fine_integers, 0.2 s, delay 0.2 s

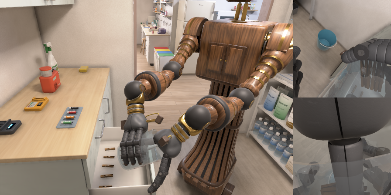R 849 10 472, 49 52 -70, 75 15 64, 71, tips 0 -47 144, 23 42 146, 0 42 146, -23 42 147. L 864 31 467, 68 -40 -62, -17 -90 39, 126, tips 0 80 143, 23 -74 147, 0 -74 147, -23 -74 147. Camera 1178 305 922, -69 -56 -46, -64 77 2
84946,966,47231,15978,22942,11695,7056,0,-4674,14432,2303,4161,14609,0,4153,14623,-2303,4208,14665,86437,3102,46694,24877,-72,10428,12610,0,7989,14317,2303,-7407,14654,0,-7408,14654,-2303,-7407,14654

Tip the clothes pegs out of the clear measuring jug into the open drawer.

84939,863,47473,15977,22865,11625,5552,0,-2652,14272,2303,2880,14578,0,2952,14463,-2303,2943,14538,86429,3849,46330,25384,160,10450,12120,0,6747,14814,2303,-7410,14652,0,-7410,14652,-2303,-7410,14652
